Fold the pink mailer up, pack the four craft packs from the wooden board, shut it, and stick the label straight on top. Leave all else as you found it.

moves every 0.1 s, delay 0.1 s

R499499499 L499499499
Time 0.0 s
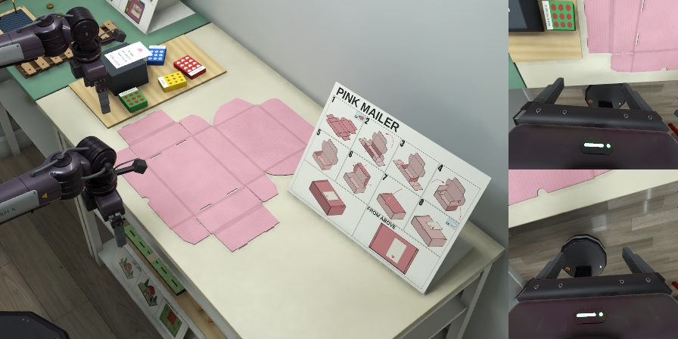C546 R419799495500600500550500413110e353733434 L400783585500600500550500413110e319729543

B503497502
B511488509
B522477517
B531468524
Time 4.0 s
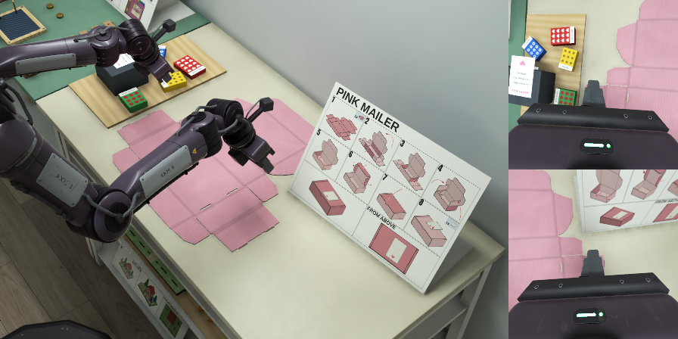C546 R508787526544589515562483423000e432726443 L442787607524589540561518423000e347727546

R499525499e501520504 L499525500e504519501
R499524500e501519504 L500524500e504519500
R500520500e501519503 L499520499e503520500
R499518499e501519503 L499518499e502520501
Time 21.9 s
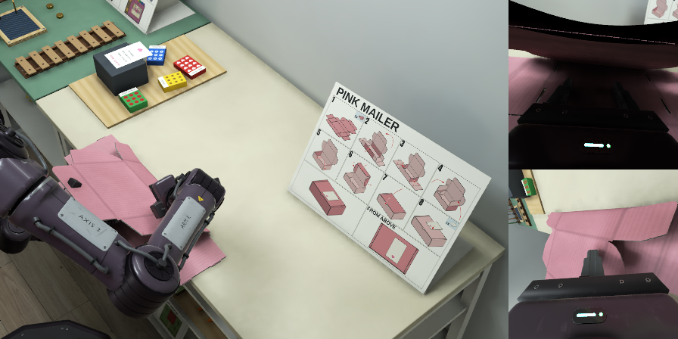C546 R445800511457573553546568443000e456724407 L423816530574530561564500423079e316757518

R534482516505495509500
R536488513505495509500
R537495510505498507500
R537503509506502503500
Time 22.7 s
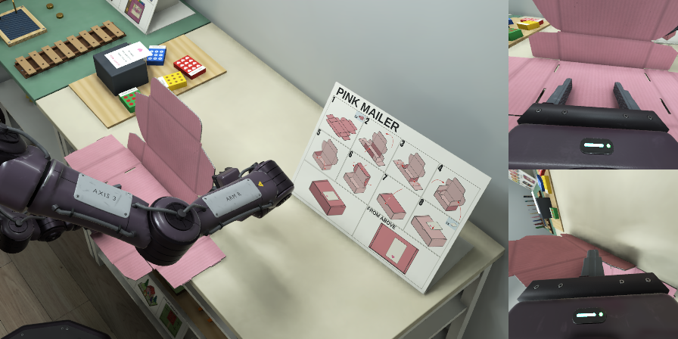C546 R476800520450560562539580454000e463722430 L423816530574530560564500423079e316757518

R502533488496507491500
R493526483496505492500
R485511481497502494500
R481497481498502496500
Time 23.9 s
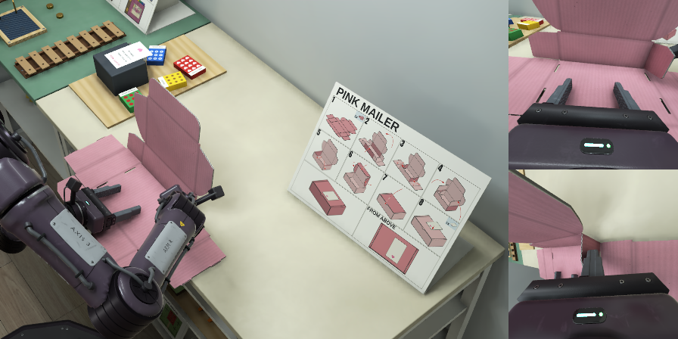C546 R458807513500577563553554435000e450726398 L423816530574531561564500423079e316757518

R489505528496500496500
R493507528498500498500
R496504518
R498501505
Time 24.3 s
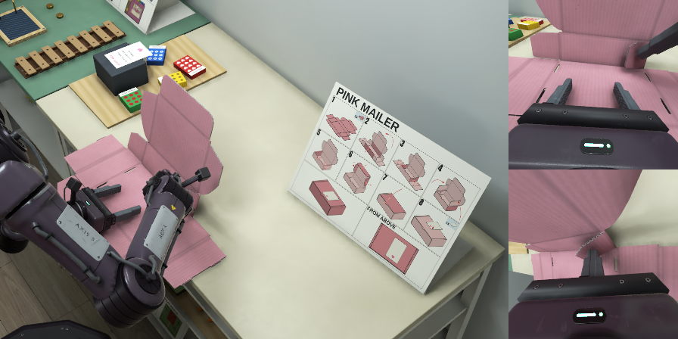C546 R454809524505580559556547432000e449733408 L423816530574530561564500423079e316757518

R501497489
R502494476 L495509499497500503493
R502495470 L494500499495501505500
R499499469 L494490499493502508486
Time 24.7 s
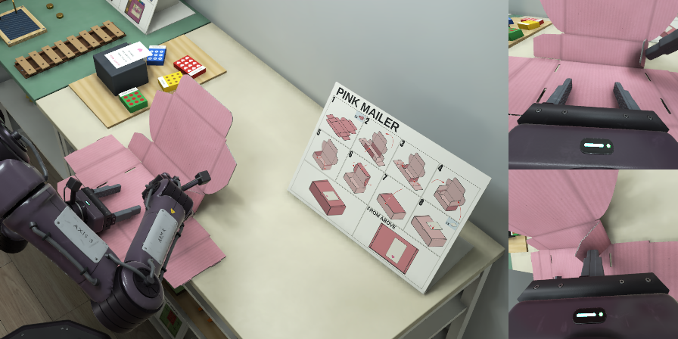C546 R455807517505580559556547432000e449731404 L422816530573532560564500423079e316757518

R493501468501500497500 L498481501493507509500
R485503468502499492500 L500480501494512510494
R477504474503499488500 L500484501495514511500
R472503481505499485500e487495483 L502488501495515510495
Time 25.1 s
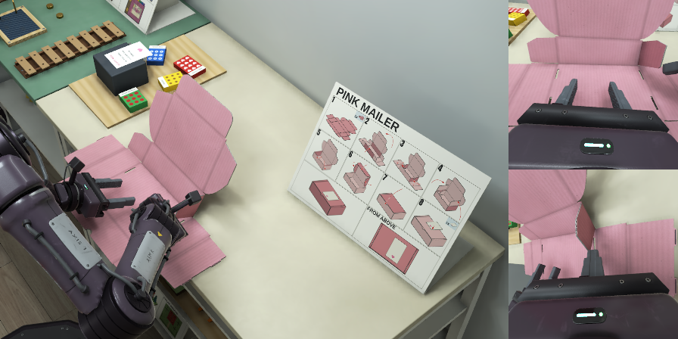C546 R451808503510579561560544433000e447724392 L422810530574548547553501415059e307755527

R470502484505499483500e485501487 L503491502495515509500
R470502484505500483500 L503494502495515510497
R470502484505500483500 L504496502496515510500
R470501484505500482500 L504498502497515510497
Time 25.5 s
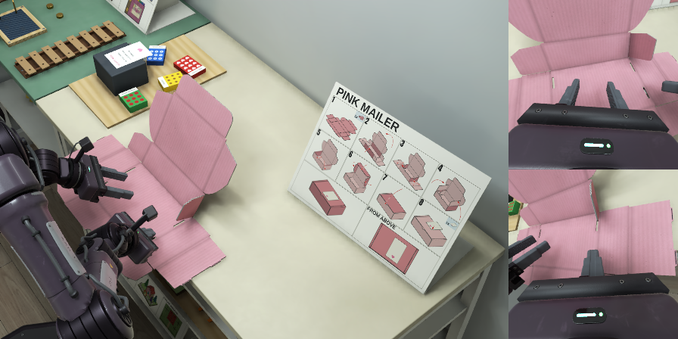C546 R438809496527570567570533437000e440724385 L424806531574562526533502405051e303750541

R469501484505500482500 L505501503498515511500
R469501484505500482500 L505504504498514511500
R470500484506499482500 L507507504499514511500
R470500484505499482500 L508510505500515512500
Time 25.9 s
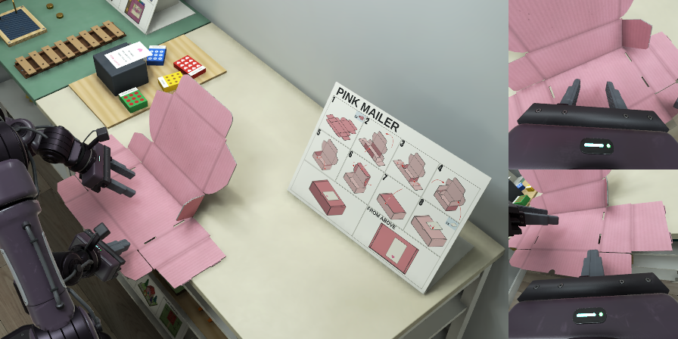C546 R425809489543555572578518440000e428731384 L426807533566574509511503401048e304747551

R469502484505500483500 L508510505500515512500
R469506485505500484500e468519509 L507510505500514512497
R475521490504500488500 L507510504500514512500
R484536498502500492500 L507510504500515512495
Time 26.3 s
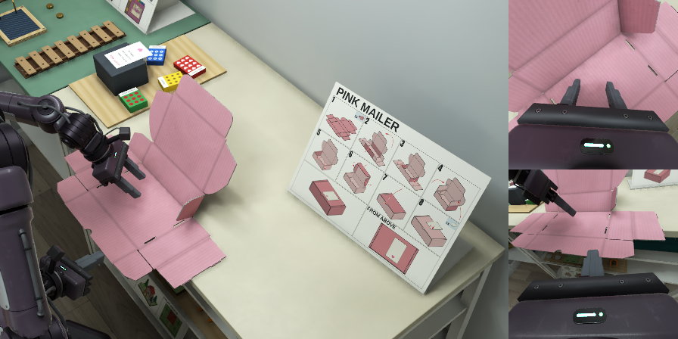C546 R414811482553540575581505441000e415739385 L429811535555584498492503400048e313749553

R495539507 L507510504500515512500e538502503
R503533515 L506510504500514511500e537500504
R510519520500500500500 L503509503500508507500
R514506523 L500508500
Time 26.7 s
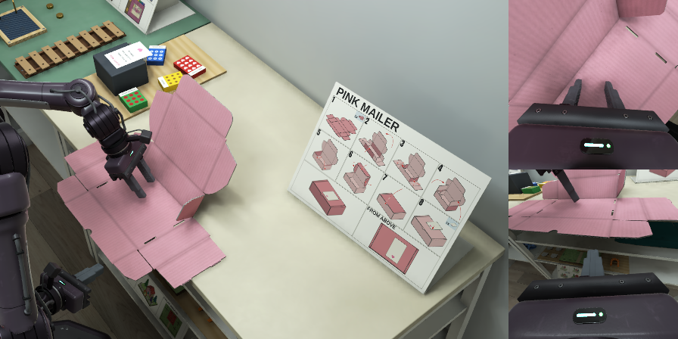C546 R410826485555534576581500441000e404748395 L433815537538592489470501405043e329750554

R515499524 L498507498
R514498522 L499506498
R508499513 L499509499
R503500504 L499511499
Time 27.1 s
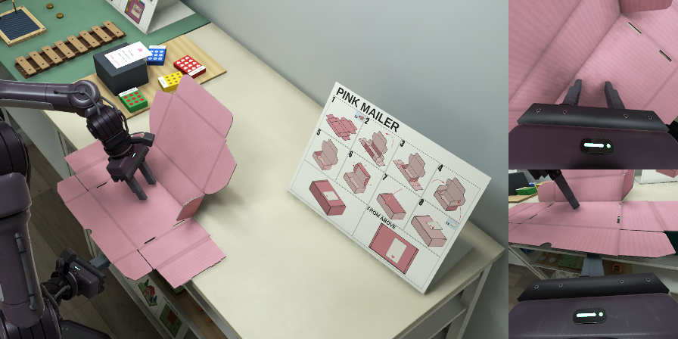C546 R417827496555534576581500441000e406750400 L433818538536592488468500405044e331750554

hold
R501500500
hold
hold
R497487498
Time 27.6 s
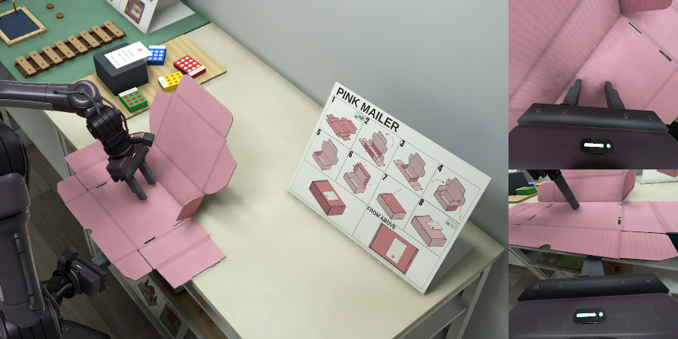C546 R417827496555534576581500441000e406750401 L433818538537592488468500405044e331750554

R495475497
R498471498499501502500
R504471503499502504500
R510474507497504509500
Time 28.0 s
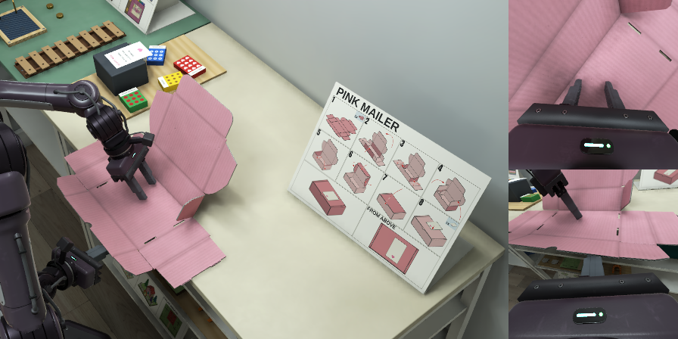C546 R416819496555535576581501441000e409747396 L433818538537592488468500405044e331750554

R514477511496505513500 L498512499
R519481515496506514500 L497513498501501501500
R522487517495506515500 L495512498
R524494519495506515500
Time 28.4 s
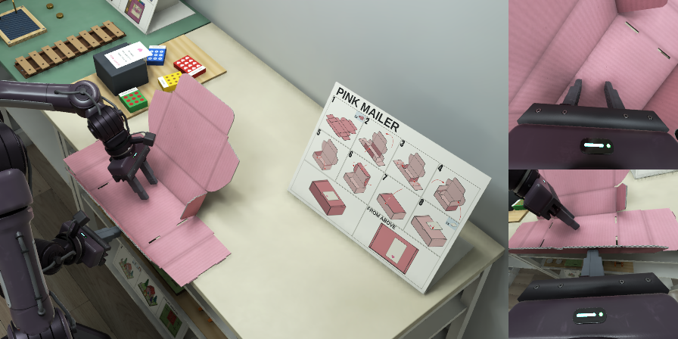C546 R421810499552550569575511435000e415744392 L434818538537592488469500405043e331750554

R524501519495506515500
R523509518495507516500
R521513515494506515500
R514510509496504509500
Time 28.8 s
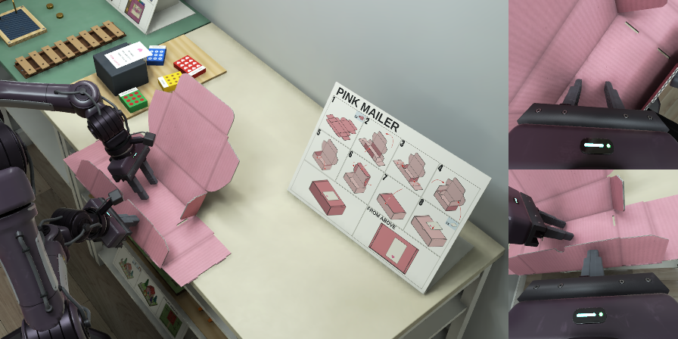C546 R431810508543569559563523426000e420744394 L434818538537592488468500405043e331750554

R505503502499501504500
R495497493499499507500e509490490
R486493486498497513500
R482495478498495516500
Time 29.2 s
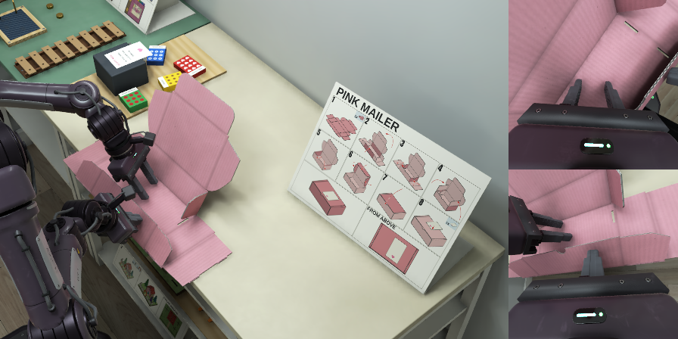C546 R430809507534575556560528425000e423742394 L434818538538592488469500405043e331750554

R482500473498495517500
R487506469497495516500
R493511467497495515500
R500511467497495513500
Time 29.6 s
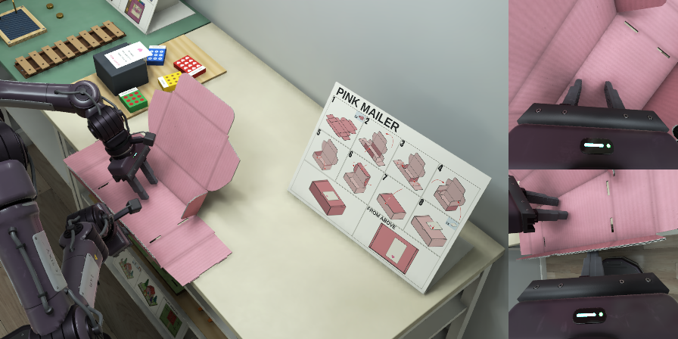C546 R424809497514582556558539428000e429731384 L434818538537592488469500405043e331750554

R506508466496495512500
R513503467496495511500
R518500472496495509500
R520501486497496507500
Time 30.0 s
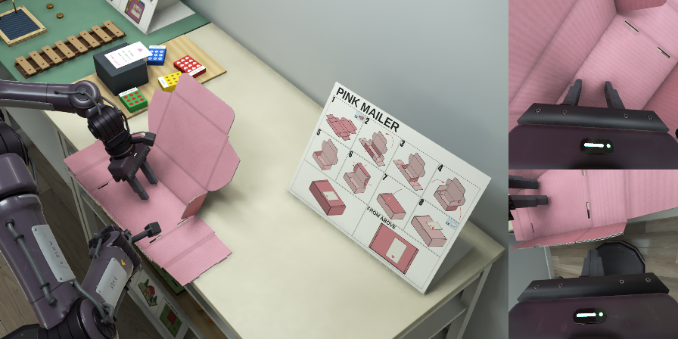C546 R428812481493586551556546431000e437719379 L434818538537592488469500405043e331750554

R521502500497497505500
R520497511496497505500
R517490517495497506500
R512488521495496506500
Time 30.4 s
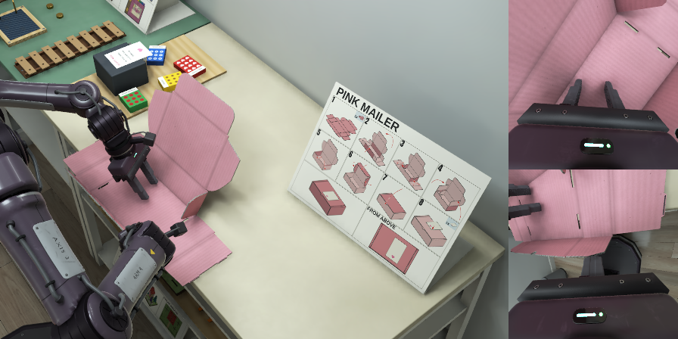C546 R437811482483587546555547431000e441718381 L434818538537592488469500405043e331750554

R506489525495495506500
R498490529495496506500
R491493529496497505500
R484497526498498503500
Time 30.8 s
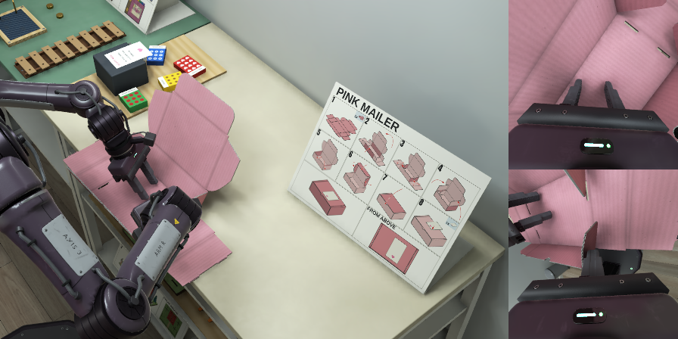C546 R439807491473588539555547431000e445727394 L434818538537592488469500405043e331750554

R479500523
R474504518
R473507512
R482505506
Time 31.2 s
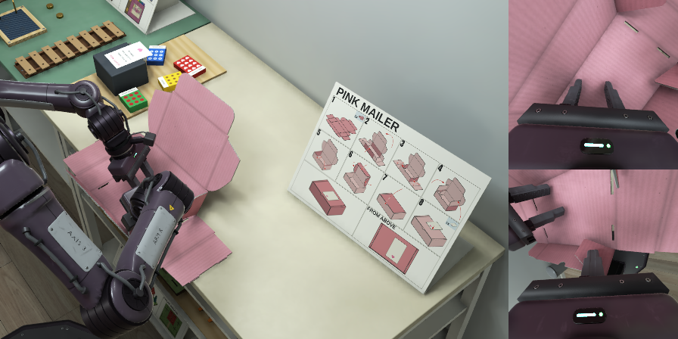C546 R431808501470588537555547431000e444734402 L434818538537592488469500405043e331750554

R495501501
R508497497
R517495494e509491497
R522495495500500498500
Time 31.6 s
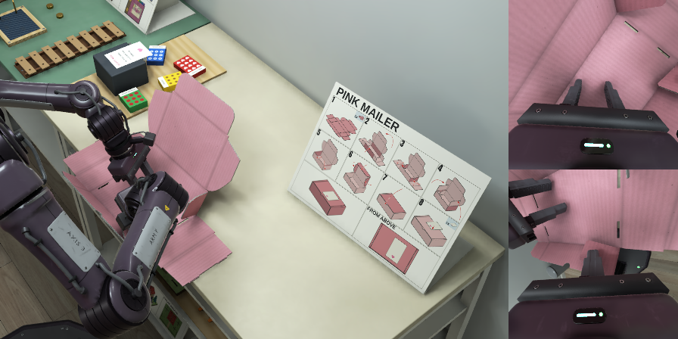C546 R428808502470588537555547431000e443735403 L434818538537592488469500405043e331750554

R523496498499500497500 L494510498
R523499504498502494500 L494500498
R522502511497502490510 L492489498500501502497
R516503514497500488507 L488478503497496501500
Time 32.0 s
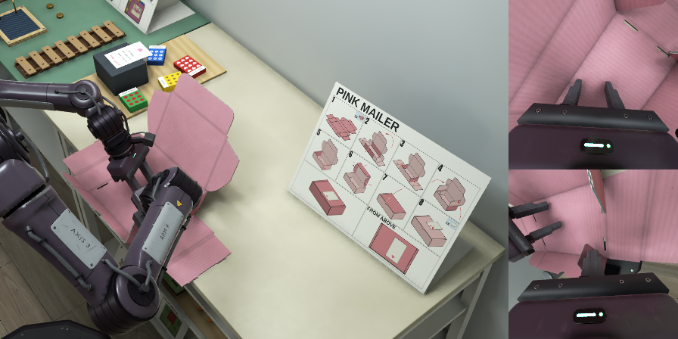C546 R440807502477591535557542429000e447733403 L433817537536593488468500405043e330750554

R510502514497497488509 L482477508495491501491
R504502512497494489500 L475486512493487501500
R501501511497493489511 L472495514491485501494
R498502510498492490500 L472499515491484501500
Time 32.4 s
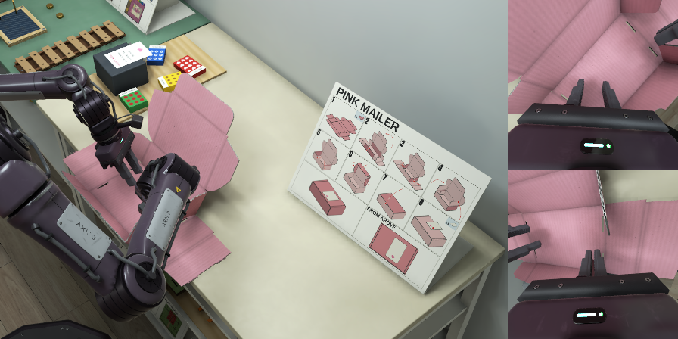C546 R444808507490594531566530431004e448735411 L426810540536592486480493402034e324750553

R497502510498491490516 L472499515491484502494
R496501509498490490500 L472499515491484502500
R496501510498490491506 L472500515491484502494
R496501510498491491500 L472500515491484501500
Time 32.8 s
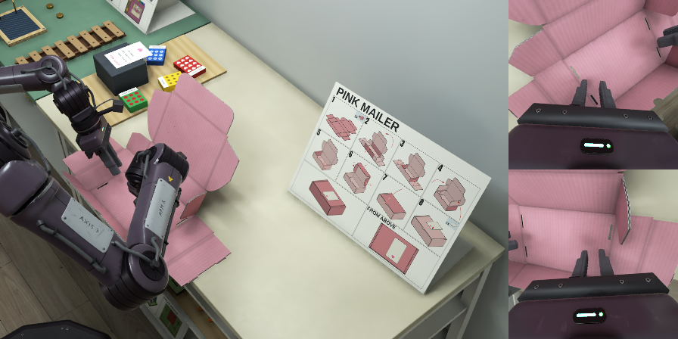C546 R443809512501596527580515442026e449737417 L413809548538591482507477403017e312749552

R497501511498491491513 L472499515491484501495
R497504512499490491500 L472499515491484502500
R497506514500490492521 L472499514491484502496
R497509516501490495500 L472500514491485502500
